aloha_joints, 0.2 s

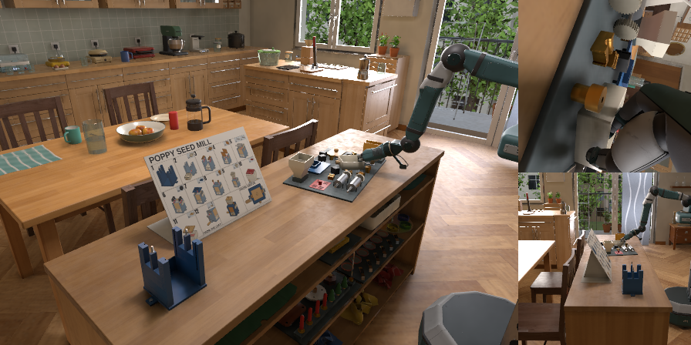R joints -18 68 102 -53 -68, 660 167 840, 75 -34 -56, 41 91 0, 0, tips 16 36 123, 16 56 125, 6 45 64. Torso joints 739. Base. Camera -278 1460 1474, 73 -55 -42, -60 -80 1
[-0.313, 1.190, 1.780, -0.933, -1.179, 0.00, 0.016, 0.036, 0.123, 0.016, 0.056, 0.125, 0.006, 0.045, 0.064, 0.739, 0.000, 0.000, 0.000]

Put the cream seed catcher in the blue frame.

[-0.312, 1.192, 1.776, -0.931, -1.178, 0.09, 0.015, 0.032, 0.124, 0.015, 0.065, 0.125, 0.006, 0.045, 0.069, 0.738, 0.000, 0.000, 0.000]
